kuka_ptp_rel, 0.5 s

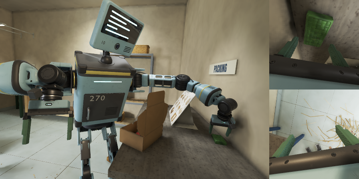R joints 109 65 -76 134 -107 93 -101, 436 -283 170, 33 -6 -94, -20 -98 -1, 110. L joints 123 56 -123 58 92 -83 -46, 507 611 49, -25 28 -93, -74 -67 0, 82. Torso joints 408. Base. Camera 909 -240 391, -86 49 -12, 49 87 5

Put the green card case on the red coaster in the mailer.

R: PTP_REL {A1 -0.86, A2 0.01, A3 -0.66, A4 -0.15, A5 -0.81, A6 -0.65, A7 -0.01}
L: PTP_REL {A1 -4.97, A2 -1.90, A3 0.08, A4 -3.17, A5 0.95, A6 3.70, A7 -0.74}
SET_torso({t1 4.7})
